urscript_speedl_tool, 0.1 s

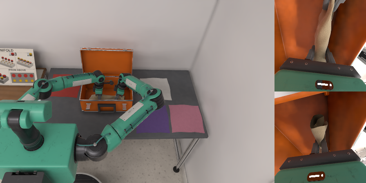R -68 1231 948, -31 94 -13, 4 -12 -99, 8. L -190 1238 943, 0 99 -14, 3 -14 -99, 35. Base. Camera 1329, 6 77 64, 100 -8 0

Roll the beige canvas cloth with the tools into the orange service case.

speedl(in_tool([0.013, -0.005, 0.065, 0.00, 0.00, 0.00]), a=5) # right
rq_move(244) # right
speedl(in_tool([0.000, -0.005, 0.064, -0.05, 0.07, -0.01]), a=5) # left
rq_move(196) # left
set_base([0.000, 0.000, 0.00])
